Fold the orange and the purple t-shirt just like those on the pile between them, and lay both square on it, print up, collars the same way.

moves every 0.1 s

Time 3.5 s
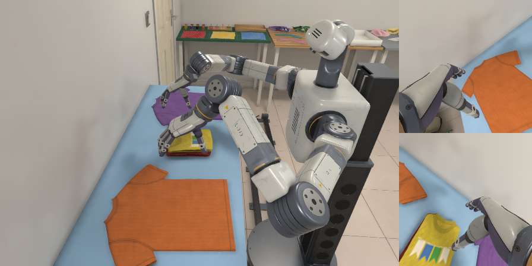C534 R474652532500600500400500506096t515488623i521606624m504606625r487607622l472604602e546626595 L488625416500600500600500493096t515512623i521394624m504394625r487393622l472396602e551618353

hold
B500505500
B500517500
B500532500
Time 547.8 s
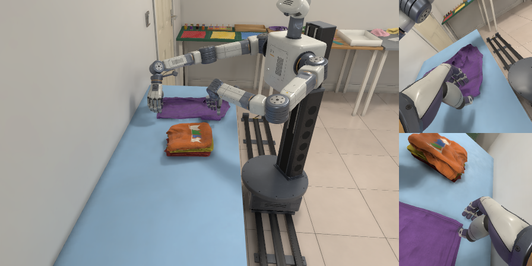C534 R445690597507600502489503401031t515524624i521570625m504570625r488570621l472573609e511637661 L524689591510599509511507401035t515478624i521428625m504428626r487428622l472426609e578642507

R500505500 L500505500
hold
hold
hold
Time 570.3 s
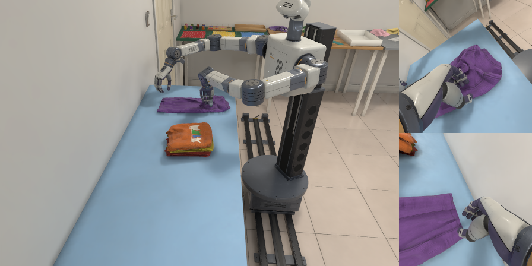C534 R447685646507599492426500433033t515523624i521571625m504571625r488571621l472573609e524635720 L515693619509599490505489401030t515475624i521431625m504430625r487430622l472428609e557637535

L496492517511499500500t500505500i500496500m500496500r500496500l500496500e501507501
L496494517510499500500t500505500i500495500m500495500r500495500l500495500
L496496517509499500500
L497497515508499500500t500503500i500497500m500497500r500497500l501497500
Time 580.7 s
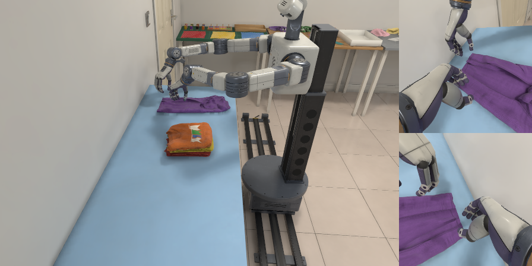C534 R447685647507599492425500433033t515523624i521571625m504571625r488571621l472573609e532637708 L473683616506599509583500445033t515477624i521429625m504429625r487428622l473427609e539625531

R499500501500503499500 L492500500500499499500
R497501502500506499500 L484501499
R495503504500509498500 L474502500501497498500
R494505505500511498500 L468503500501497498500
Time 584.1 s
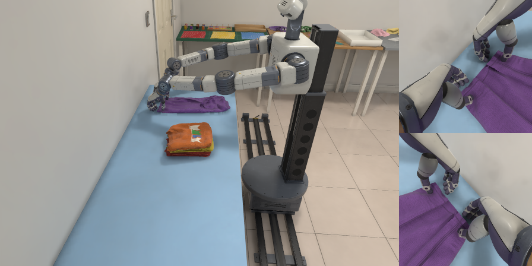C534 R443701649511599487406506465033t515523624i521571625m504571625r488571621l472573609e532643703 L440701620512599512589495455033t515477624i521429625m504430625r487428622l473427609e530641572

hold
Rt501503500i500499500r500495500l500495500 L501502500t500498500i500502500m500499501r500506500l500506500
R501502501t501508499i500496500m500499500r500494500 Lt501493499i500504499m500501500
R502502501499500500500t501512498i500494499m500497500 L502502499t501488498i500506499m500502500
R502502501t501516496i500491498m500495499r500497500l500497500 L502502499t501485496i500508498m500505499r500502500l500502500
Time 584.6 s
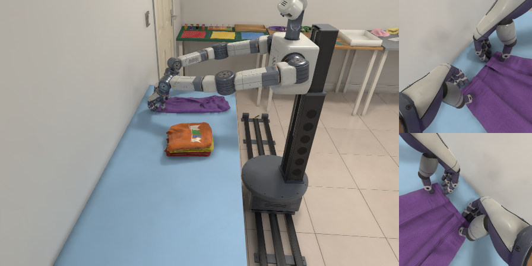C534 R443701649511598486406505465024t516529623i521567625m504570625r488566621l472568609e532644704 L441701620512599512589495455024t516471623i521433625m504430625r487434622l473432609e530641571

R502502501t501511497m500495499r500497500l500497500 L502502498t500491498i500505499r500502500l500502500
R502501501501500499500t501509497i500494499m500495499r500497500l500497500 L502502499t500491498i500505499m500504500r500503500l500503500
R502501501t500505499r500497500l501497500e499495501 L502502498i500504500m500503500r500503500l500503500
Ri500497500m500497500l501497500 L503501498500500499500t500495499i500504500m500503500r500503500l500503500
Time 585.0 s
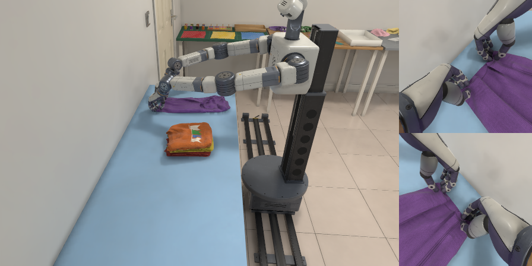C534 R444702650511598487407506465004t517542620i521559623m504564624r488563621l472565609e532643705 L441701620512599512589495455006t516459621i521440623m504435624r487437622l473435609e530641569

R501500501500500499500t500503500i500497500m500497500r500497500l500497500 L503501498499500498500t500496499i499504500m500504500r500504500l500503500
R502500501500500498500t500503499i500496499m500497500l500497500 L502501499t500496499i499504499m500504500l500503500
R502500501t500504499i500496499m500497500r500497500l500497500 L501501500t501496499i500504499m500504500r500503500l500503500
R502500501501500498500t500504499r500497500 L502501499500500498500t501495499i500505499r500503500l500503500
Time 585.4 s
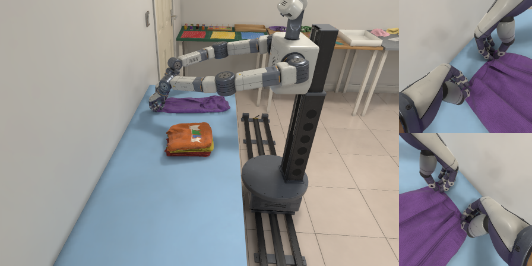C534 R445702650513598487407508465000t517544620i521558624m504560624r488559621l472561609e532642706 L442701619514598511589493455001t516457621i520442624m504440624r487441621l472439609e530641568

R502500501t500502500l500498500 L502501498499500498500m500502500
R502500500501500498500t499497501i500499500r500498500l500498500 L502501499499500498500t500494498i500506498m500502499r500502500l500502500
Rt499496502m500500501 Lm500503499r500502500l500502500
Lt501493498l500502500
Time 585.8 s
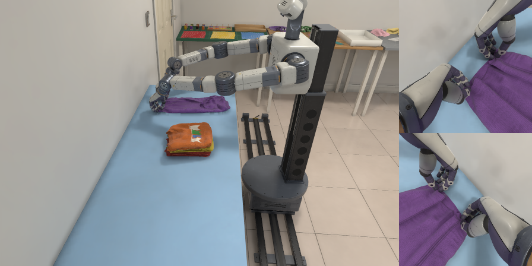C534 R446702650515598488407510465002t516542621i521557624m504559624r488557621l472559609e532642705 L443702619516598510589490455000t516457621i521443624m504442624r488444621l472442609e530640569

R500499500t500499501r500499500l500499500 L500499500
R500497500 L500496500i499507498r500501500
R500493500t500501500m500499500r500499500l500499500 L500492500i499508498m500502500l500501500e499492496
R501489500i500499501 L501489500t500498500i499506499m500500501r500501500
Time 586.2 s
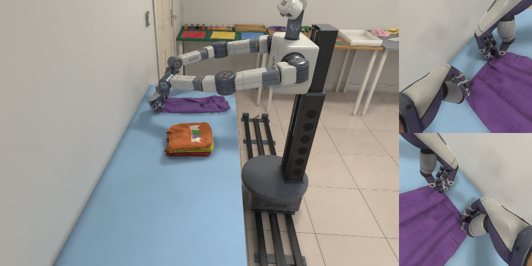C534 R446700650515598488407510465002t516541622i521557624m504559625r488556621l472558609e532641705 L443700619516598510589490455000t516456622i521442625m504443624r488445621l472443609e530639568

R501489500t500501500r500499500l500499500 L501490500t500501501i500504499r500501500l500501500
Rt500501500i500498500m500499500r500499500l500499500 Lr500502500l500502500
Rt500502500m500499500r500498500l500498500 L500499500t500499500i500504499m500501500
hold
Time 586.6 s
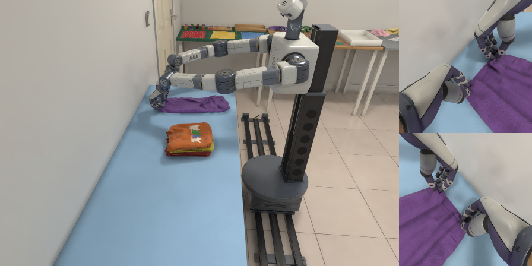C534 R446698650515598488407510465000t516541623i521556625m504558625r488554621l472556609e532640706 L443697618516598510589490455000t516458623i521444625m504443625r488447621l472445609e530637567

Ri500498500m500499500 Lr500501500
Rt500502499r500499500l500499500 Li500504499m500501500l500501500
R500499500m500498499 L501498500500500499500t500497499
R500495500t500503499i500497499m500498500r500499500l500499500 L500495500r500501500
R500490500500501499500 L500491500499500499500m500501500
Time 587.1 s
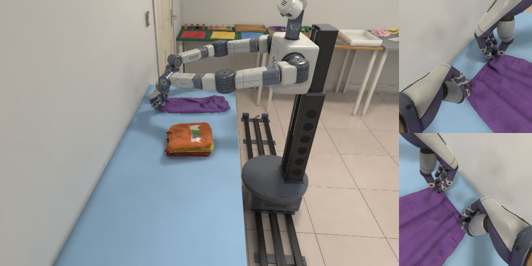C534 R446697650515598488407510465000t516542623i521555625m504556624r488553621l472555609e532640706 L444697618517598510589490455000t516459623i521444625m504444625r488448621l472446609e530637567

R501485500500501498500 L501486500499500499500
R503481500501501498500r500499500 L503480500499501498500
R504476500501500498500i499497499l500499500 L505475500
R506471501501500498500 L507472501499500498500
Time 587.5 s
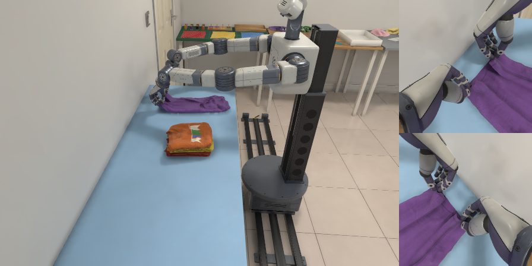C534 R447689650518598489407513466000t516542623i521555625m504555625r488552621l472554609e531636707 L445689618519598509588487454000t516459623i521444625m504445625r488449621l472446609e529633565

R508469501501499498500 L509469500
R511468500 L512468500499499498500
R514468499500499499500e503483513 L515467500e502479478
R517468500500499499500e505480516 L519468500500499500500t500496499i500504499e504476475
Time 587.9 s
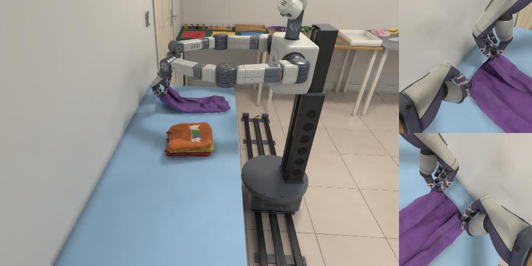C534 R451676650520598490407515465000t515542623i521555625m504555625r488552621l472553609e532630711 L449676619521598508588485456000t516459623i521444625m504445625r488449621l472446609e530625559

R520470501500499500500e507483520 L523470500501499501500
R524471501499498501500 L526471500501498501500t500494498i499505498m500501499l500501500
R527473501499498503500 L529473500502498502500t501492497i499506498m500502499r500501500
R530478501498498504500 L532478500502499503500t501490496i499507497m500503499
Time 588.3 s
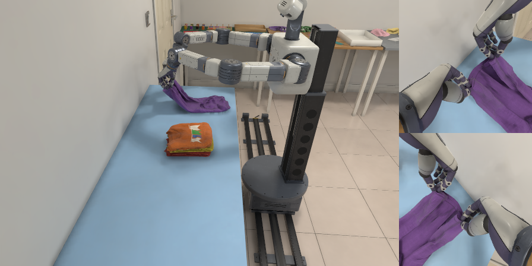C534 R459665651518598489408513464000t515542623i521555625m504555625r488552621l472553609e536624720 L458666619519598509590487458000t516459623i521444625m504445624r488449621l472447609e533617546

R534481501498498504500t501504499 L535481500502499504500t501488496i500508497
R536484501497498505500t501503499 L538484500503498505500t501487495i500509497
R538490500497498506500t501505499i500496499 L541490500503498506500
R538496500497498506500t501506498i500495498m500499499 L541495500503498506500i499510497m500502499
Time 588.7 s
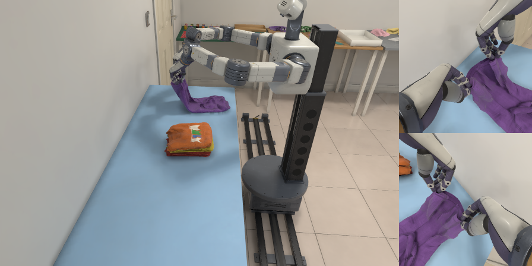C534 R475658651510599486408504461000t515543623i521555625m504555625r488552621l472553609e543623732 L475658618510599514592496460000t516458623i522444625m504447624r488450621l472447609e539612533

R538500500497498505500t500503499i500497499e520501525 L541500501503499505500t501487495e515494475
R538502501497498505500i500496499m500499500r500499500e520500524 L541502501503499505500i499510496l500501500
R538504501498498505500 L540504500502498505500r500501500
R537507501498498505500 L539507500502498505500t501488496
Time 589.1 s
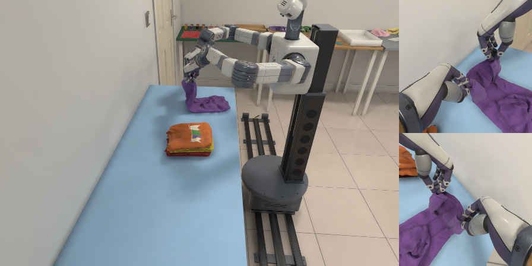C534 R489658651503599483409496459000t515543623i521555625m504555624r488551621l472553609e551624742 L489658619502598517592505462000t516458623i521444626m504447624r488450621l472448609e545611523

R535512501498497504500 L538512501502498505500t501489496i499509497
R534516501498497504500l500499500 L537517501502498504500t500492497i499508497m500501500
R533519501498498504500 L536519501501499503500t500497498i499506498m500500501
R531519501498499503500t501504499 L533519500501499503500t500496499e503511495
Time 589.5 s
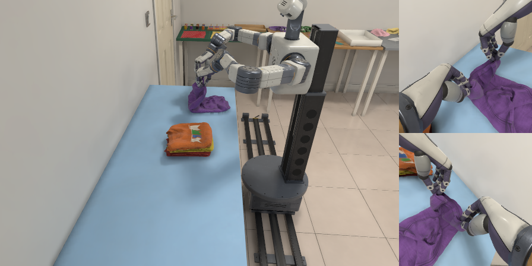C534 R505664651496598480411487456000t515542623i521555625m504554625r488551621l472552609e559628749 L506664619494598520593513465000t515458623i521444626m504447624r488451621l472448609e548615518

R528519501498499502500 L529519500501499503500e502510496
R523518500498498502500 L524518500501499502500
R517515500 L518515501501499501500i500506498
R511510501499499501500 L512510501500499501500l501501500
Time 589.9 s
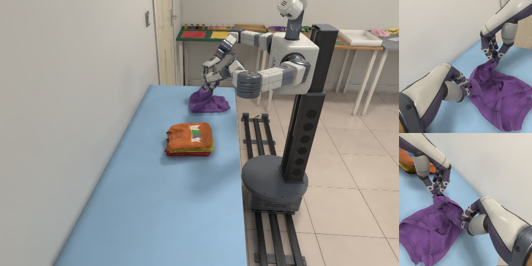C534 R514671651493597478413483455000t515543623i521555625m504554625r488551621l472552609e564632753 L517671619490597522593517467000t515458623i521444626m504446625r488451621l472448609e548620517

R506505500 L506505500r500501500
Li499507498m501501499
L500500500
hold
hold
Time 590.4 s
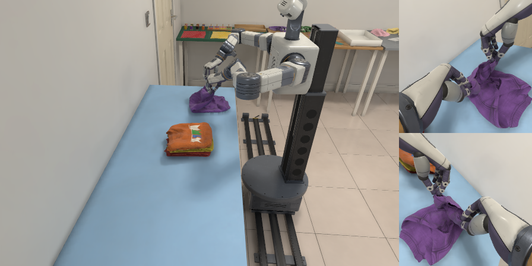C534 R516673651493597477413483454000t515543623i521555625m504554625r488551621l472552609e565633754 L518673619490597521593517467000t515458624i521444626m504446625r488451621l473449609e548621517

hold
R497497500 L497497500
R493493500501501499500 L493493499
R488489501 L488489498500501499500
R484485502501501498500e493490496 L483485497500501498500
